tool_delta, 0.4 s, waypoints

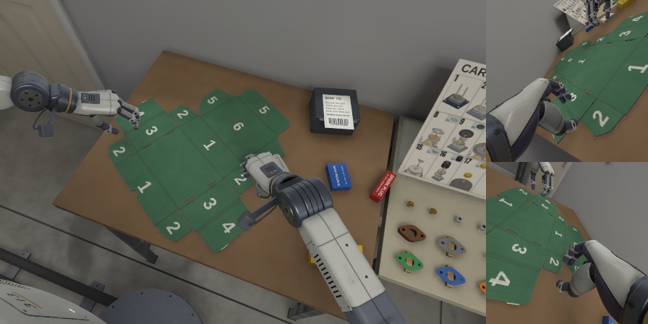R 38 650 310, -7 98 17, -45 -18 87, 42, tips 15 19 124, 24 75 125, 6 76 125, -10 40 65, -21 39 59. L -313 672 486, 23 97 6, -94 24 -25, 43, tips 15 -18 124, 24 -76 125, 6 -76 125, -10 -40 67, -22 -39 60. Camera 1513, 1 87 49, 100 -1 0

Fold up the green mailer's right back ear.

R528524524493504486501t500499500i500501500m500500500r500501500l501500500 L500500500500500500501t500500500i500500500m500500500l501500500
